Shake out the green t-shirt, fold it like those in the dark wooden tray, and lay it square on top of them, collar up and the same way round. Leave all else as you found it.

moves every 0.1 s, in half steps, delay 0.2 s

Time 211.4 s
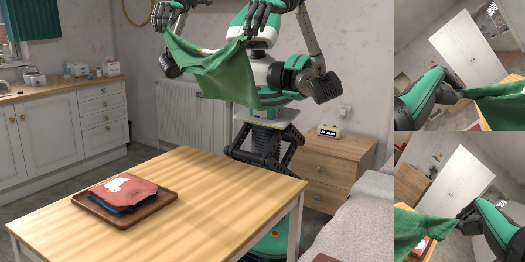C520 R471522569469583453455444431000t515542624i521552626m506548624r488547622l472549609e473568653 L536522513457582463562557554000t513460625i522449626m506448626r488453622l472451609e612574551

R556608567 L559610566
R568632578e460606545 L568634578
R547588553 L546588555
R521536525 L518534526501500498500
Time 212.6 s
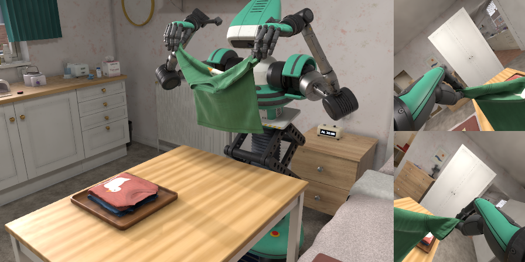C520 R482542582469582452456443431000t515542624i521552626m506548624r488547622l472549609e468583659 L547542526457582462561558554000t513460625i522450626m506448626r488453622l472451609e627590552

hold
R501498503
hold
hold
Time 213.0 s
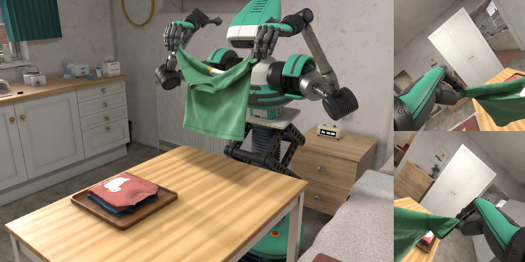C520 R482542582469582452456443431000t515542624i521552626m506548624r488547622l472549609e468583659 L547542525457582462561557554000t513460625i522450626m506448626r488453622l472451609e627590552

hold
hold
hold
hold
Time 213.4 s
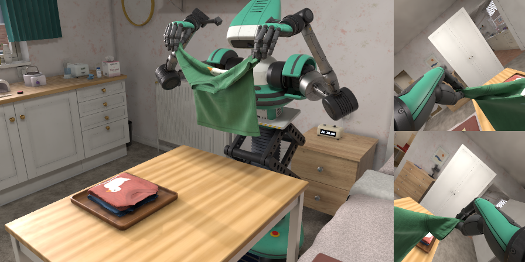C520 R482542582469582452456443431000t515542624i521552626m506548624r488547622l472549609e468583659 L547542526457582462561557554000t513460625i522450626m506448626r488453622l472451609e627590552

hold
hold
hold
hold
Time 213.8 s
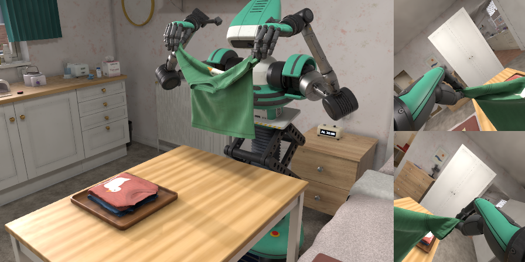C520 R482542582469582452456443431000t515542624i521552626m506548624r488547622l472549609e468583659 L547542526457582462561557554000t513460625i522450626m506448626r488453622l472451609e627590552

hold
hold
hold
hold
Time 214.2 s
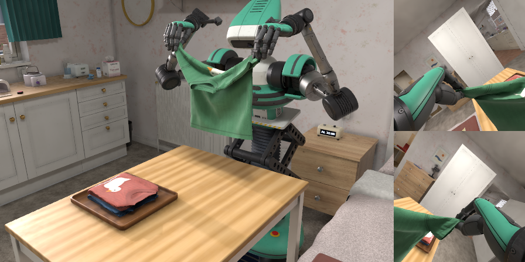C520 R482542582469582452456443431000t515542624i521552626m506548624r488547622l472549609e468583659 L547542526457582462561557554000t513460625i522450626m506448626r488453622l472451609e627590552

hold
hold
hold
hold
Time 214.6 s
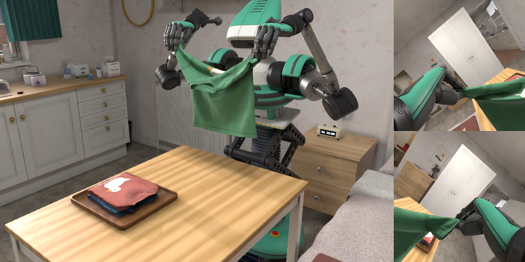C520 R482542582469582452456443431000t515542624i521552626m506548624r488547622l472549609e468583659 L547542526457582462561557554000t513460625i522450626m506448626r488453622l472451609e627590552

hold
hold
hold
hold
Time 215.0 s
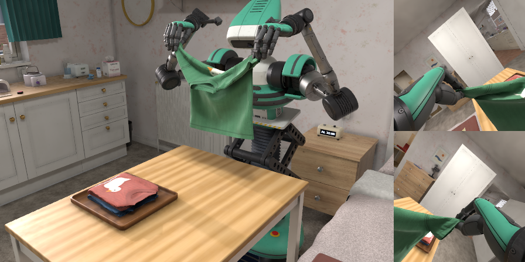C520 R482542582469582452456443431000t515542624i521552626m506548624r488547622l472549609e468583659 L547542526457582462561557554000t513460625i522450626m506448626r488453622l472451609e627590552

hold
hold
hold
hold
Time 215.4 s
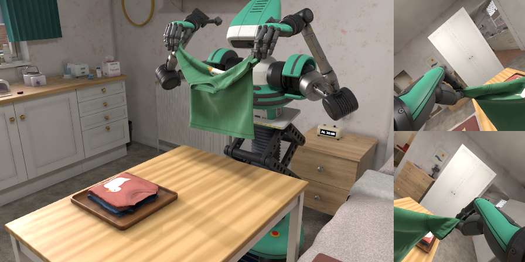C520 R482542582469582452456443431000t515542624i521552626m506548624r488547622l472549609e468583659 L547542526457582462561557554000t513460625i522450626m506448626r488453622l472451609e627590552

hold
hold
hold
hold
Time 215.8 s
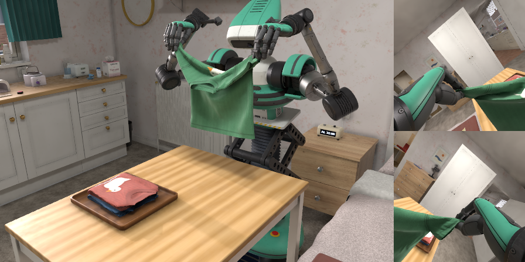C520 R482542582469582452456443431000t515542624i521552626m506548624r488547622l472549609e468583659 L547542526457582462561557554000t513460625i522450626m506448626r488453622l472451609e627590552

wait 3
B502499500
B509495500
B517490500
B525486499
B530483499
B534481499
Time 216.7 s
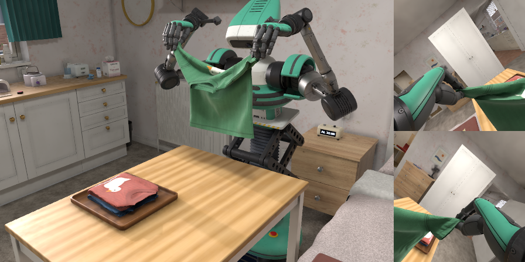C520 R480542581469582452456442431000t515542624i521552626m506548624r488547622l472549609e465583657 L545542525456581462561558554000t513460625i522450626m506448626r488453622l472451609e623590551

B534481499
B531483499
B526486500
B519490500
